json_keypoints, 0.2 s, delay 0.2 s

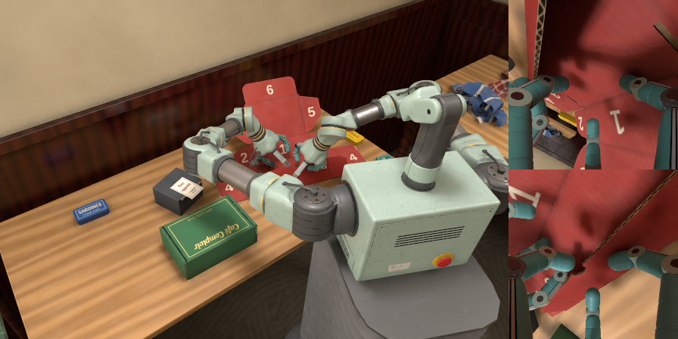R 490 100 830, 31 28 -91, -89 -26 -38, 45, tips 0 -31 132, 27 12 132, -27 15 132. L 559 150 820, 2 -58 -82, 24 79 -56, 69, tips 0 43 146, 34 -21 146, -39 -23 147. Base. Camera -541 458 1796, 73 -14 -67, -18 -98 0
{"right": {"points": [452.8, 66.9, 939.3, 518.5, 108.3, 842.2, 460.9, 91.8, 817.8], "thumb": [0.0, -31.0, 132.5], "index": [26.7, 11.6, 131.5], "middle": [-27.0, 15.0, 132.4]}, "left": {"points": [556.6, 219.3, 917.6, 569.2, 185.2, 794.9, 547.8, 114.6, 844.6], "thumb": [0.0, 42.6, 145.7], "index": [34.3, -20.6, 146.3], "middle": [-38.7, -22.7, 146.7]}, "base": [0.0, 0.0, 0.000]}

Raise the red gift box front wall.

{"right": {"points": [398.7, 61.5, 949.3, 466.6, 103.6, 853.1, 404.2, 85.6, 826.7], "thumb": [0.0, -31.4, 132.9], "index": [33.4, 16.8, 135.2], "middle": [-26.9, 14.5, 132.8]}, "left": {"points": [553.8, 220.0, 903.5, 565.4, 192.0, 775.5, 540.9, 107.0, 837.3], "thumb": [0.0, 64.0, 146.9], "index": [39.9, -23.1, 146.7], "middle": [-38.8, -23.0, 146.9]}, "base": [-0.1, 0.1, 0.000]}
